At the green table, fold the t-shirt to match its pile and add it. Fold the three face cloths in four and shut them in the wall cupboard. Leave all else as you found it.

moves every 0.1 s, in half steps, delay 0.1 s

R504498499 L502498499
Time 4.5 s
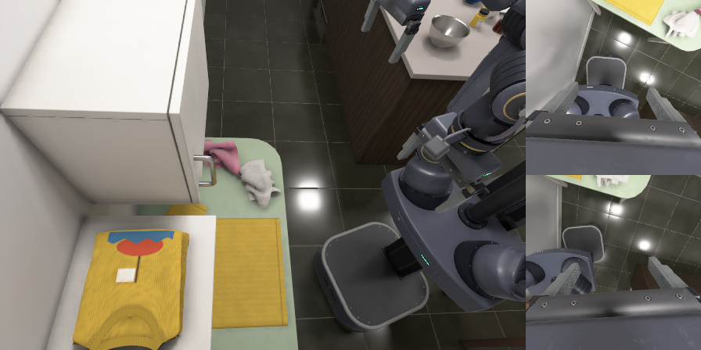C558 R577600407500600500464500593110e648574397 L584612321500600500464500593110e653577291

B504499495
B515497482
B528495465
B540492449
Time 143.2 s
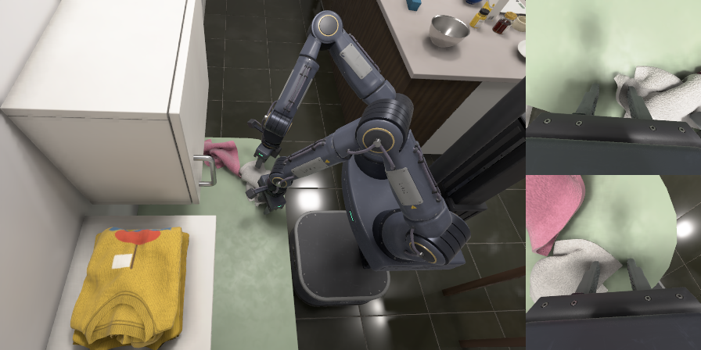C558 R518731408485599502552506585044e559628462 L520731362484599501464494593044e571607350

hold
hold
R504502501502500499497
hold
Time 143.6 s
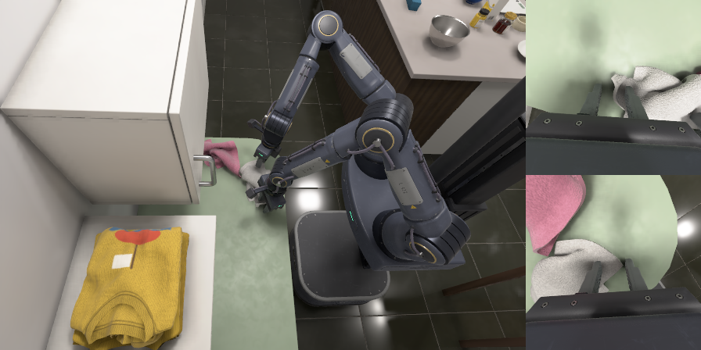C558 R518731408485599502552506585035e559628462 L520731362484599501464493593037e571607350

hold
R502502501502502499494 L503506495497500497492
L503506497
R501502498502500501490 L505506497499500498492
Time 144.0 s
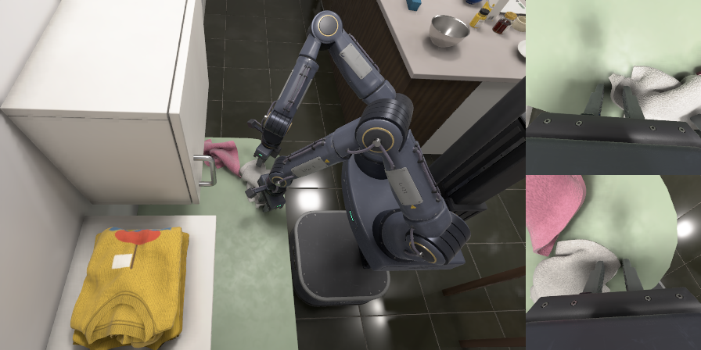C558 R518731408485599502552506585029e559628461 L520731362485599500464494593029e571608350

R501502496502500501490 L502506499
R501502498502500499494 L503506497499500498492
R501502496
R501502496500500500493 L505506497496500499493
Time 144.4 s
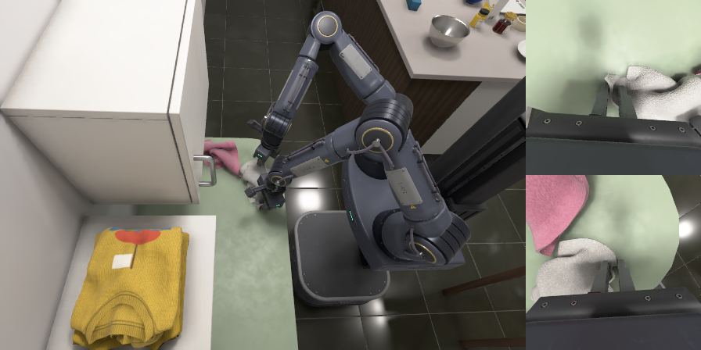C558 R518731407485599503552505585013e558628461 L520731363485599501464493593015e570608350

R499502496500500500493 L505504497496500499493
R501502498 L503504497
L502504499
R501502496
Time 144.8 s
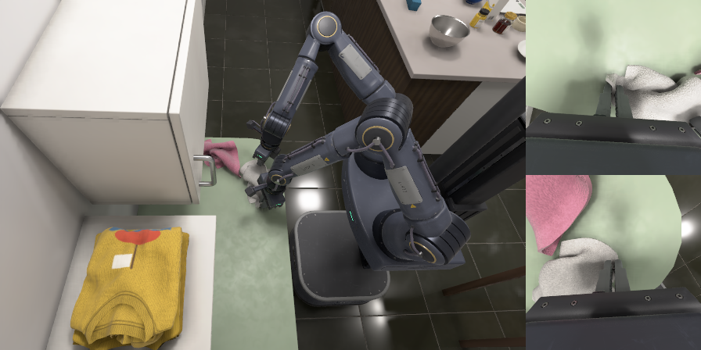C558 R517731406485599502552506585004e558628461 L520731363485599500464495593006e571608351

R499500496 L502504499501500498495
hold
hold
hold
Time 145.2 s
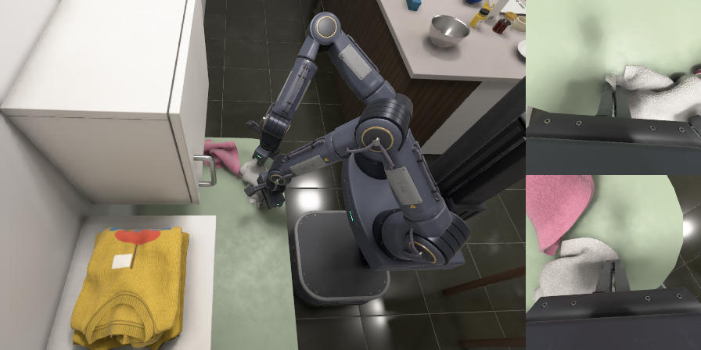C558 R517731406485599503552505585004e557628460 L520731363485599500464494593003e571608350

R502492499499506498500 L503496497499494496500
R504482499498510493500 L503486495502486492500
R504470499496516491500 L503472495503478488500
R505462497495520488500e510494509 L503462495504474486500
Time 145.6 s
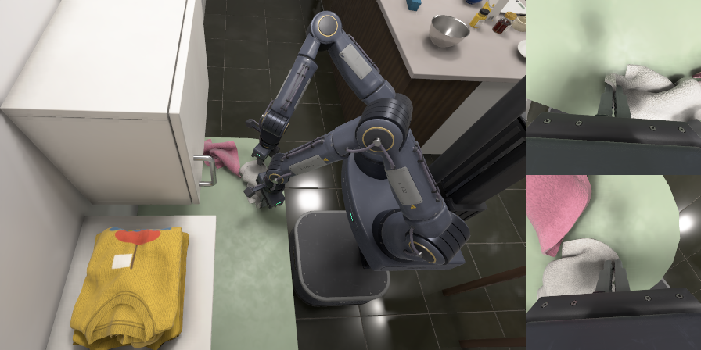C558 R517728406490599502558505581004e559627460 L520728363490600500455495589003e571607349

R507458496493522486500 L503456495505472487500
R507456498491524485500 L503456495506472485500
R505456495493524486500 L503458495506472485500
R505458495493524486500 L503458495506472485500
